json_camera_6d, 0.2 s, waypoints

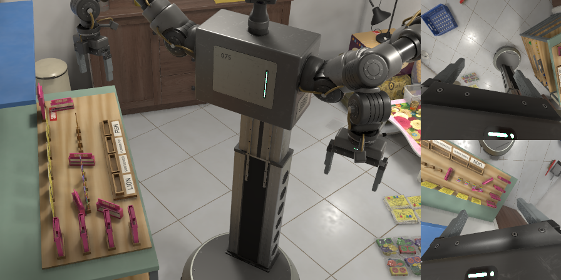R -358 -211 1637, 4 86 51, 80 28 -53, 110. L 346 91 1286, -2 78 62, -87 -32 37, 110. Base. Camera 1439, 2 -78 -62
{"right": {"position": [-0.358, -0.211, 1.637], "rotation": [0.597, -0.434, 0.675, 0.801, 0.278, -0.530], "gripper": 0.110}, "left": {"position": [0.346, 0.091, 1.286], "rotation": [-0.487, 0.537, -0.688, -0.873, -0.320, 0.369], "gripper": 0.110}, "base": [0.000, 0.000, 0.000]}

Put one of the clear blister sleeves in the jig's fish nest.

{"right": {"position": [-0.383, -0.201, 1.660], "rotation": [0.654, -0.382, 0.653, 0.753, 0.247, -0.610], "gripper": 0.110}, "left": {"position": [0.346, 0.091, 1.286], "rotation": [-0.488, 0.537, -0.688, -0.873, -0.319, 0.370], "gripper": 0.110}, "base": [0.000, 0.000, 0.000]}
